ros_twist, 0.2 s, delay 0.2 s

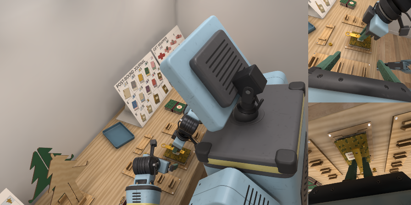R 367 -151 68, 33 -1 -94, 2 100 0, 17. L 366 -15 130, 0 -70 -71, -100 0 1, 110. Base. Camera 21 598 1056, 40 -66 -64, -89 -46 -7

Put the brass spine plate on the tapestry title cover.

right_twist: {linear: {x: 0.003, y: 0.010, z: -0.006}, angular: {x: 0.00, y: 0.00, z: 0.00}}
right_gripper: {position: 0.000}
left_twist: {linear: {x: 0.000, y: 0.000, z: 0.000}, angular: {x: 0.00, y: 0.00, z: 0.00}}
left_gripper: {position: 0.110}
cmd_vel: {linear: {x: 0.000, y: 0.000}, angular: {z: 0.00}}
